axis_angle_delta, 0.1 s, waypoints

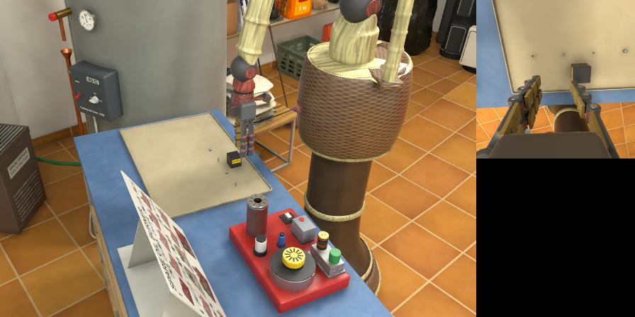R 445 197 117, -1 1 -100, 25 -97 -1, 52. Base. Camera 685 1513 997, -14 -81 -57, -99 15 2

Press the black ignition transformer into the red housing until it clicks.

position: 1.6 -5.2 -2.0; rotation: -0.27 -0.26 0.93 1.8
base: 0.1 0.0 0.0
